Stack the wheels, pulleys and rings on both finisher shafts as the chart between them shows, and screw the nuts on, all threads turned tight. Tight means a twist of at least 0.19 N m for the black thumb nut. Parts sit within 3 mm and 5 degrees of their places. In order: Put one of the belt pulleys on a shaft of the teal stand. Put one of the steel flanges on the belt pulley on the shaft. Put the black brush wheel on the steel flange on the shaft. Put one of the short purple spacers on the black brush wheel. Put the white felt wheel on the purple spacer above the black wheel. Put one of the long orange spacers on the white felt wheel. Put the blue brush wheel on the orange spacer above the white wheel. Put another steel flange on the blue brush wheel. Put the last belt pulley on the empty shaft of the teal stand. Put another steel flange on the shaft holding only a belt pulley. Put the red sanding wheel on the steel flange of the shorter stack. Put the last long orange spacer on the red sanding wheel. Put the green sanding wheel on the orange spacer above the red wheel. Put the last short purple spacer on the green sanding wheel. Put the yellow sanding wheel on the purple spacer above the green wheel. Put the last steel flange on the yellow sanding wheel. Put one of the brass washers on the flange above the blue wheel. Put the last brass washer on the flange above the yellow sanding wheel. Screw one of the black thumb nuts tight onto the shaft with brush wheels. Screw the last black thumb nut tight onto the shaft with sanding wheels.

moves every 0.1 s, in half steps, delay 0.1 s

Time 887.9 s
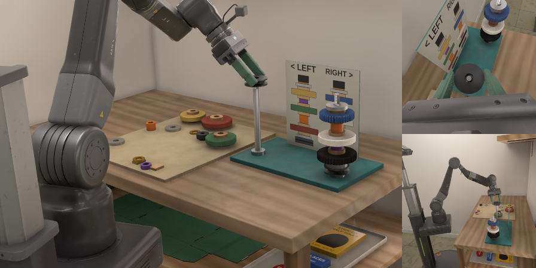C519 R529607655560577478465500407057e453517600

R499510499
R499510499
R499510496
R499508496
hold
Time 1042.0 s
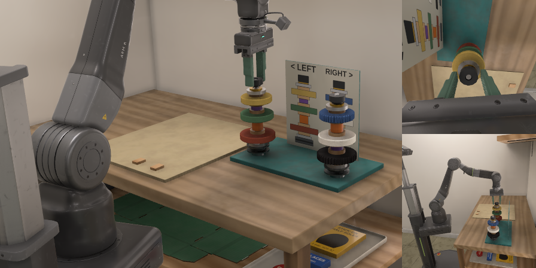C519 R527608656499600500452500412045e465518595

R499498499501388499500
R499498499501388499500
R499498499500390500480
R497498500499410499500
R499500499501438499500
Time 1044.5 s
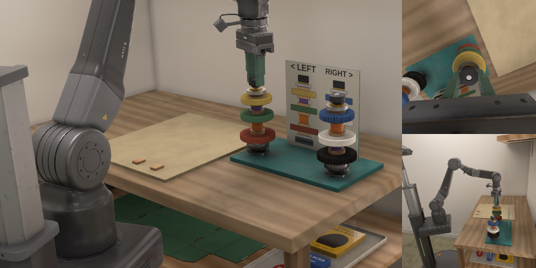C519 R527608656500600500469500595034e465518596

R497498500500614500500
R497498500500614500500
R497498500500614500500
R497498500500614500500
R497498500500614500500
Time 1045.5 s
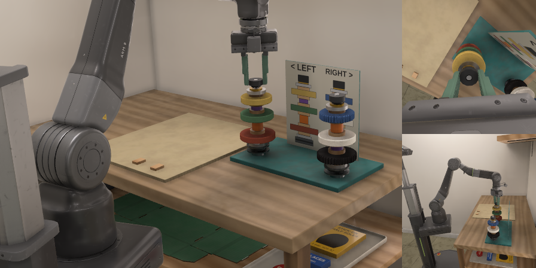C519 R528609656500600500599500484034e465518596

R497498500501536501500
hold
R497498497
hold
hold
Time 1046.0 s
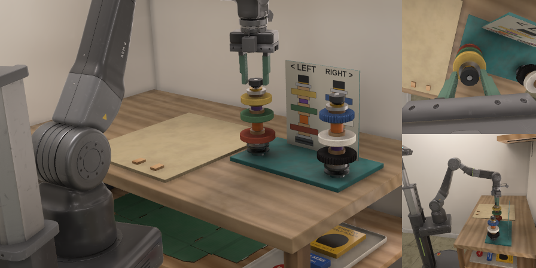C519 R527609656500600500592500462044e465518595

hold
R499500499500476500500
R499498499499450499500
R499498499499422499500
R497498500500400500500
R499500499500388500500
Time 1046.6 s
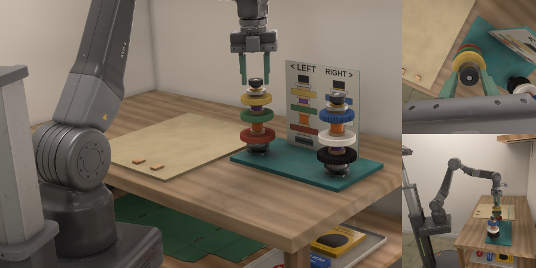C519 R527609656500600499600500495044e465518596

R497498497500386500500
R497498497500388500500
R499498499500388500500
R499500499500386500500
R499498499500386500500
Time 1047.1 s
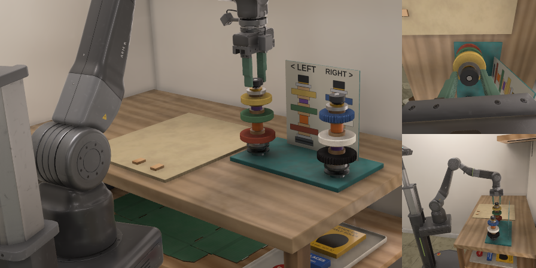C519 R527609656500600500556500583044e465518596

R499498499500386500500
R499498499500388500500
R497498500500388500500
R497498500500386500500
R497498497500386500500
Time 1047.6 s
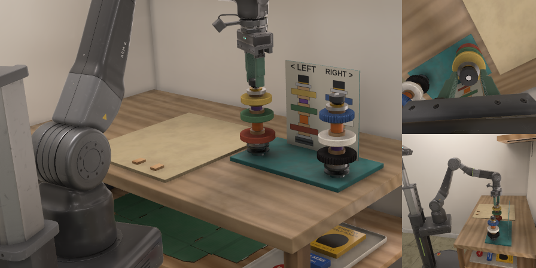C519 R527609656500600500457500590044e465518595

R497500497500388500500
R499498499500388500500
R499498499500386500500
R499498499501386499500
R499500499501386499500
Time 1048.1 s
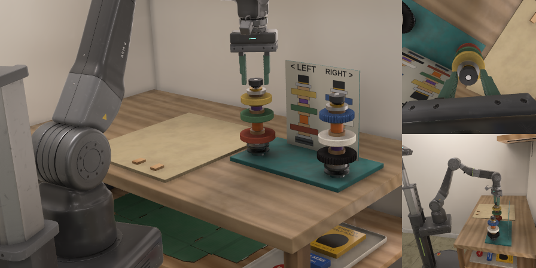C519 R527609656500600500400500508044e465518596

R499498499499388499500
R499498499499388499500
R497498500500386500500
R497498497500386500500
R499498499500388500500
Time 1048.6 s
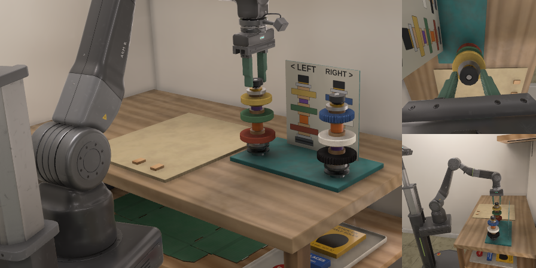C519 R527609656500600500443500418044e465518596

R499498499500388500500
R499500499501386499500
R499500499501390499481
R497498497500410500500
R497498500500438500500
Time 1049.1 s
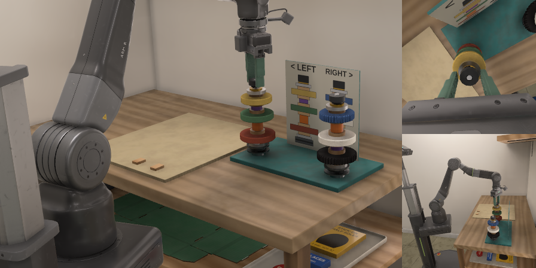C519 R527609656500600500542500409044e465518595

R497498500500488500500
R497498500500536500500
R497498500500576500500
R497498500500602500500
R497498500500612500500
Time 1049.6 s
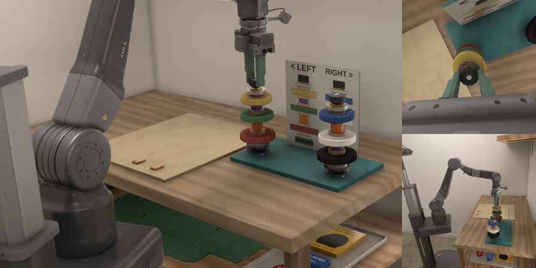C519 R527609656500600500540500408034e465518595

R497498500500614500500
R497498500500614500500
R497498500500614500500
R497498500500614500500
R499498499500614500500
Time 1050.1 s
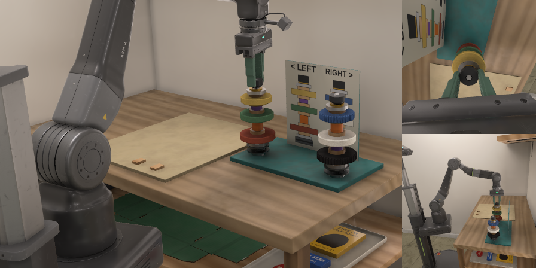C519 R527609656500600500441500419034e465518595

R499498499500614500500
R496498498500614500500
R496498498500614500500
R496498498501614501500
R496498498501612501500
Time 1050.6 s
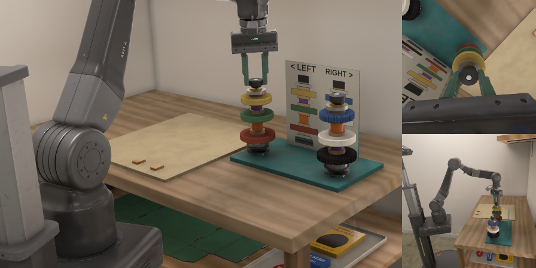C519 R528609656500600500401500511034e465518596

R496498498500612500500
R496498498501614501500
R496498498501614501500
R496498498500614500500
R496498498501614501500
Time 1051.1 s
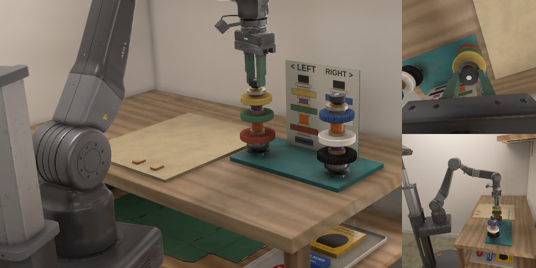C519 R528609656500600500459500591034e465518596

R494498500501614501500
R494498500500612500500
R494498500501612499500
R494498500501614499500
R496498501500614500500
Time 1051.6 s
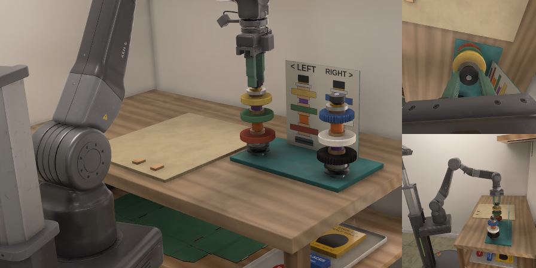C519 R528609656500600499558500582034e465518596

R496498501501614499500
R496498501501614499500
R496498501501610499510
R496498501501590499500
R496498501501564499500
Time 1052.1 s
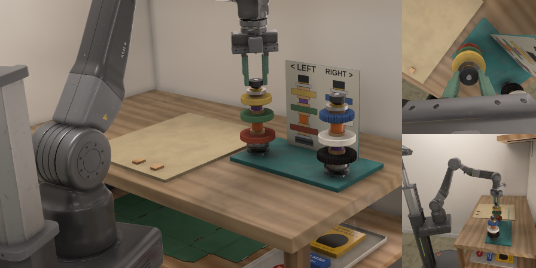C519 R527609656500600499600500492034e465518596

R497498500501534499500
R499498499500512500500
hold
hold
hold
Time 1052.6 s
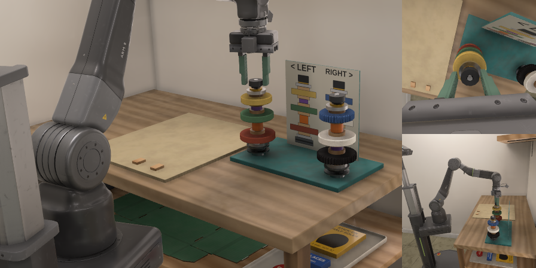C519 R527609656500600500592500462044e465518596

hold
R497498497500478500500
R497498497500450500500
R499498499500420500500
R499500499500400500500
R499500499500390500500
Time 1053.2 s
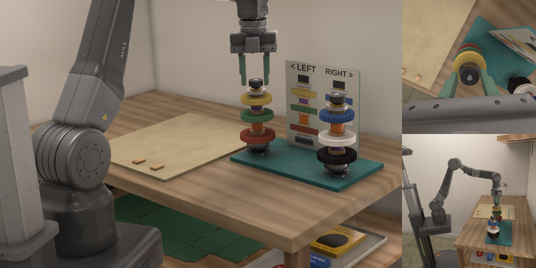C519 R527609656500600500600500495044e465518596

R499498499501386499500
R499498499501386499500
R499498499500388500500
R499498499500388500500
R499498499500386500500
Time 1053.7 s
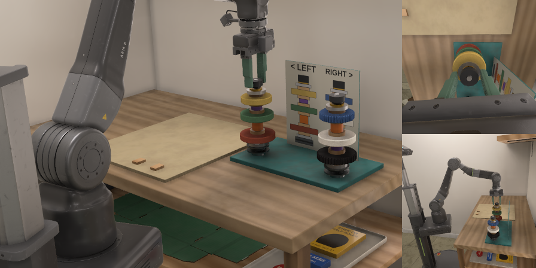C519 R527609656500600500556500583044e465518595

R497498497500386500500
R499498499500386500500
R499498499499386499500
R497498500499388499500
R496500498500388500500
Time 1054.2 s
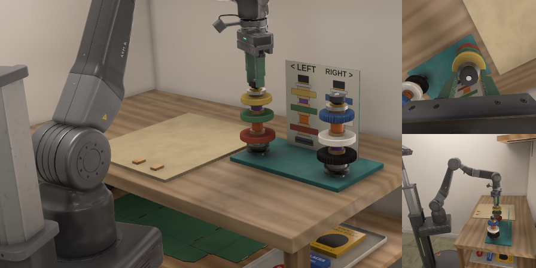C519 R527609656500600500456500590044e465518595

R499500499500386500500
R499498499500386500500
R499498499500388500500
R499498499500388500500
R499498499500386500500
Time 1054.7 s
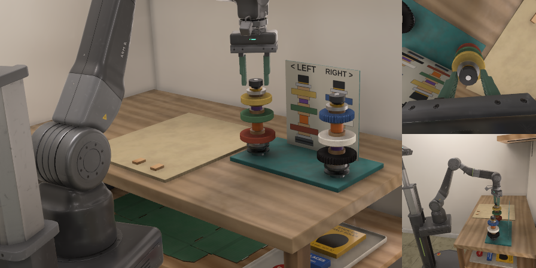C519 R527609656500600500400500508044e465518596

R499498499501386499500
R497498497501386499500
R497498497500388500500
R497498500499388499500
R497500500500386500500
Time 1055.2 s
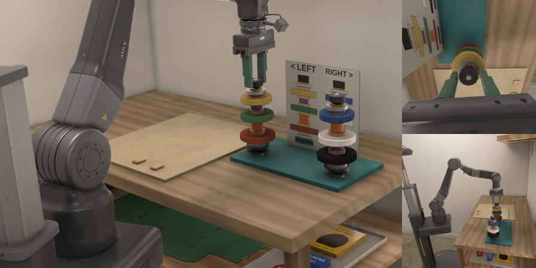C519 R527609656500600500443500418044e465518595

R499498499500386500500
R500498497501386499500
R499498499501390499480
R496498498500410500500
R497498500500438500500
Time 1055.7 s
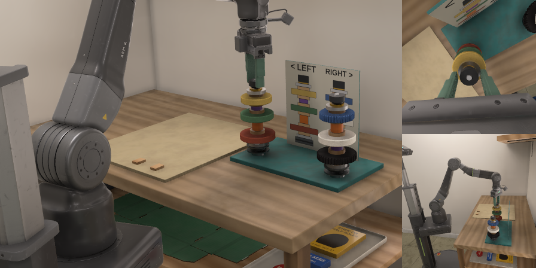C519 R527609656500600500542500409044e465518595

R499500499500486500500
R499500499500534500500
R499498499500572500500
R499498499500594500500
R499498499500602500500
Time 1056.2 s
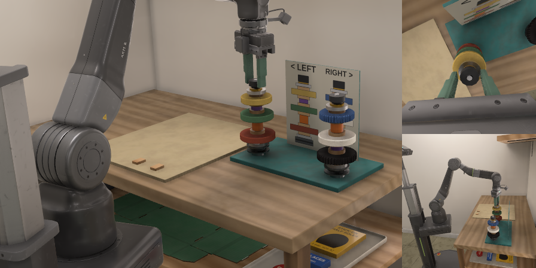C519 R527609656500600500541500409044e465518596

R497498500500604500500
R497498500500606500500
R497498500500606500500
R497498500500606500500
R497498500500606500500
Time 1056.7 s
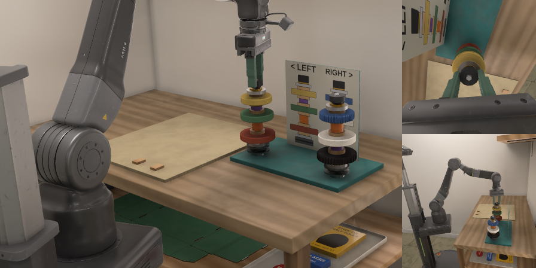C519 R527609656500600500449500414034e465518596

R497498500500606500500
R497498500500606500500
R496498498500606500500
R496498498500604500500
R496498498500604500500
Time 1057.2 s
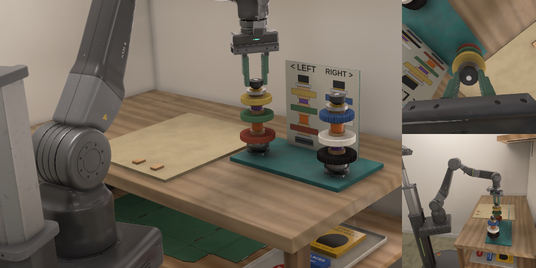C519 R527609656500600500400500494034e465518596

R496498498500606500500
R496498498500606500500
R496498498500606500500
R496498498500606500500
R496498498500606500500
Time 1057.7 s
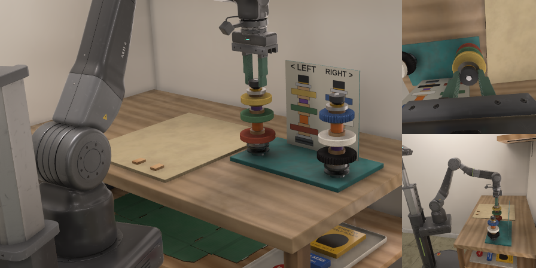C519 R528609656500600500439500579034e465518596

R496498498500606500500
R496498498500606500500
R494498500500604500500
R494498500500602500500
R494498500500584500500
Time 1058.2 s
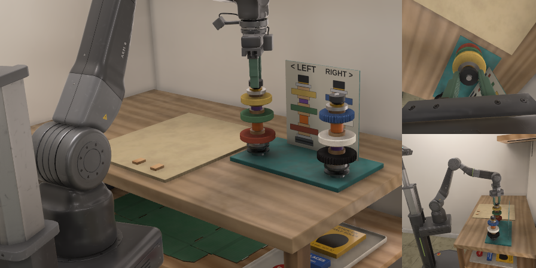C519 R528609656500600500530500595034e465518596

R496498501500564500500
R496498501500554500500
R496498501500552500500
R496498501500552500500
R496498501501554499500
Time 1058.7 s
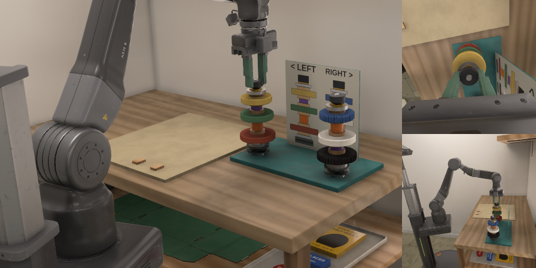C519 R528609656500600499580500561034e465518596

R497498500501556499500
R497498497501556501500
R498498494501556501500
R496498496500552500500
R497498497500532500500
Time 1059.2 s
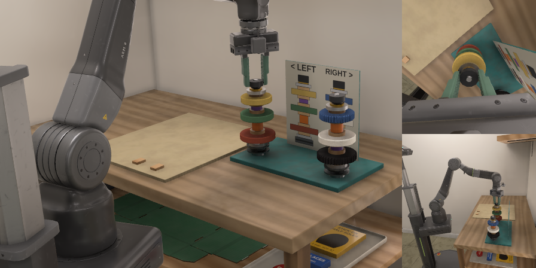C519 R527609656500600500598500517034e465518596

R496500498
R496500498500508500500
hold
hold
R496500498500504500510
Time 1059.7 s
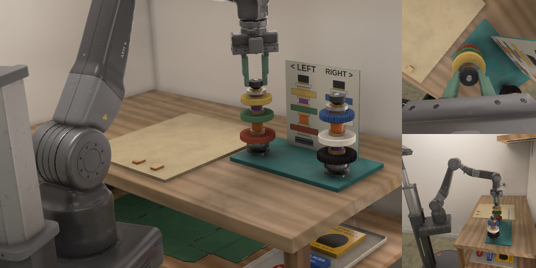C519 R527609656500600500600500505034e465518596

hold
hold
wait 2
R499498499
R499498499500502500500
hold
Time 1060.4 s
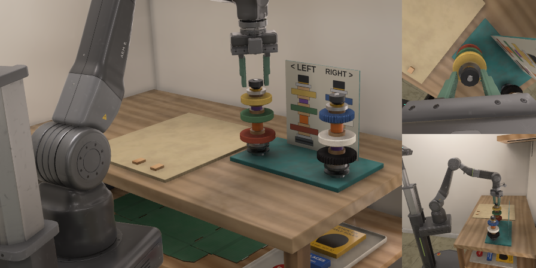C519 R527610656500600500600500504044e465518596

R499498499
hold
hold
R499478499
R497454497500500500536
R495426494
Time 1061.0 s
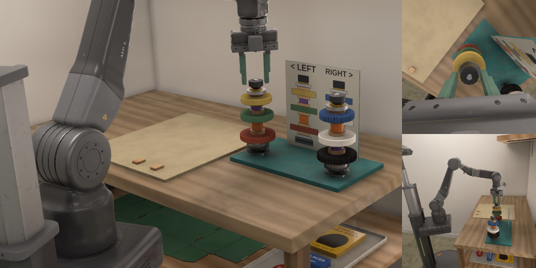C519 R527607656500600500600500503044e465518595

R489408488
R472408469
R453424450
R439446434
R438466430
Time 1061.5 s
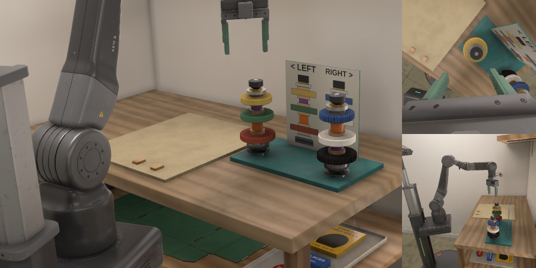C519 R520586649500600500600500503080e457511586

R448480442
R464488460
R481494479
R493498493
hold
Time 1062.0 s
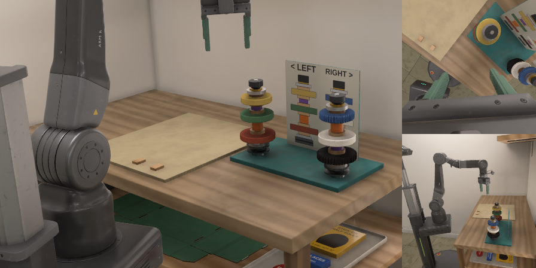C519 R511582637500600500600500503080e447505572

hold
hold
hold
hold
hold
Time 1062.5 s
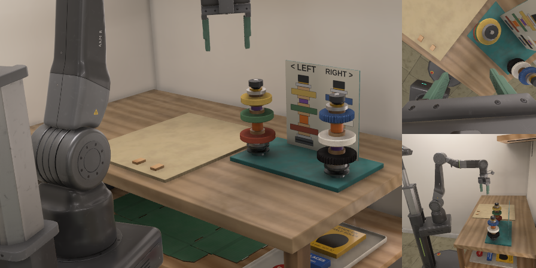C519 R511582637500600500600500503080e447505572

hold
hold
hold
hold
hold
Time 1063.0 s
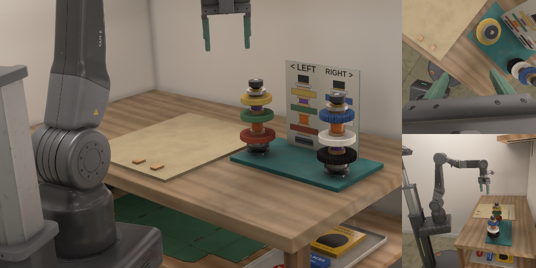C519 R511582637500600500600500503080e447505572

done
